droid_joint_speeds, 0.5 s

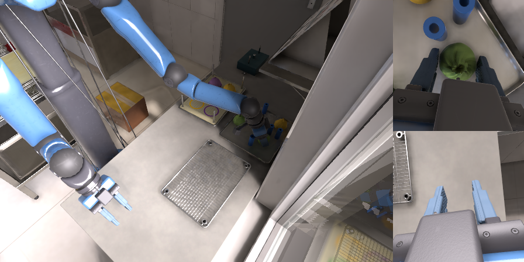R joints 7 -2 131 4 -94 -5, 501 -248 146, 57 1 -82, 0 -100 -1, 42. L joints 7 38 53 -14 -70 35, 719 350 25, 33 28 -90, 64 -77 -1, 59. Torso joints 736. Base. Camera 821 -302 848, -35 50 -79, 82 57 -1

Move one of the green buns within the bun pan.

[0.00, 0.00, 0.00, 0.00, 0.00, 0.00, 0.55, 0.00, 0.00, 0.00, 0.00, -0.01, 0.00, 0.43, 0.000, 0.000, 0.000, 0.000]
